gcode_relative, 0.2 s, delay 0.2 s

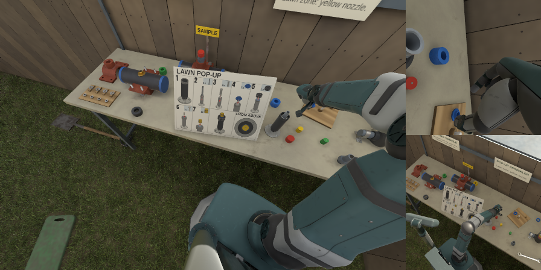R 635 49 141, 38 -41 -83, 74 68 1, 31, tips 15 15 124, 15 78 125, 6 43 74. Base. Camera -4 207 658, 41 25 -88, 53 -85 0

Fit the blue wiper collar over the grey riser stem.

G91 G1 X38.6 Y-17.2 Z-17.9 A-0.4 B0.1 C-1.6 S31.3
